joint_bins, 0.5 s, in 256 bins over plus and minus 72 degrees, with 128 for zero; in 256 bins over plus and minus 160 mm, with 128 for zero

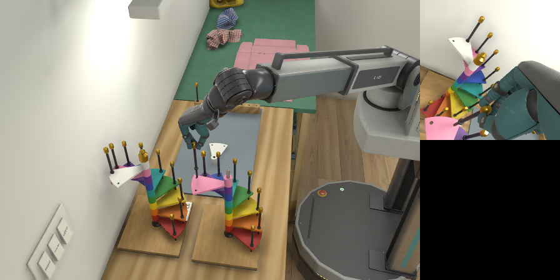R joints -54 110 303 -31 -92 59, 586 599 1206, -3 1 -100, 98 -18 -3, 3, tips 16 39 122, 24 59 122, 7 54 123, -8 29 64, -17 31 56. Torso joints 648. Base. Camera 290 1380 1966, 23 -71 -67, -96 -27 -4

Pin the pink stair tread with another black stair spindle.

128 128 126 128 128 128 0 128 128 128 128 128 128 128 128 128 128 128 128 128 128 128 128 128 128 128
